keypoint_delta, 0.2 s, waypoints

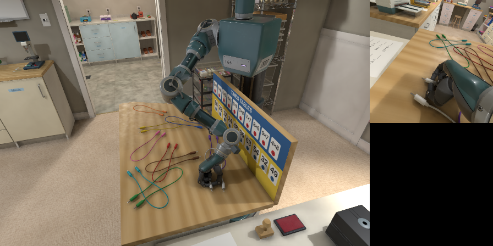R 77 694 579, 5 90 -44, -99 0 -12, 0, tips 18 35 105, 19 56 107, 7 43 67, -10 40 59, -21 40 54. Base. Camera 689, -2 55 84, 100 4 0

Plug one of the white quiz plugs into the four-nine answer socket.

R501503501500501500500501500t501508497i501493497m500500498r500501498l500501499 B500500500
